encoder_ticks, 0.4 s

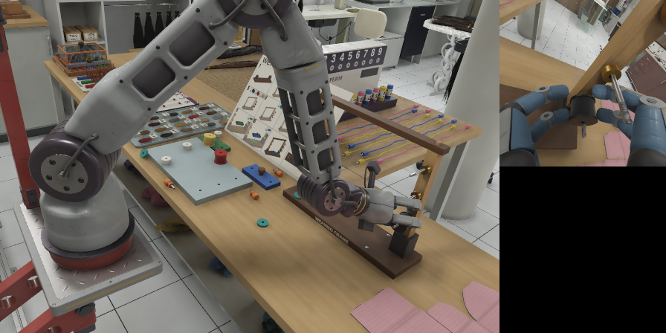R joints 37 38 123 -27 -49 65, 849 -329 130, 88 -24 -42, 1 -86 50, 29, tips 19 -25 131, 18 20 130, -18 26 131, -18 -26 131. Torso joints 440. Base. Camera 119 -678 648, 54 67 -51, 81 -59 8
2466,2481,3453,1745,1495,2792,29,19,-25,131,18,20,130,-18,26,131,-18,-26,131,440,0,0,2048

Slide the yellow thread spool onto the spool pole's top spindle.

2466,2481,3453,1746,1495,2791,50,19,-33,132,18,33,132,-18,33,131,-18,-33,132,440,0,0,2048
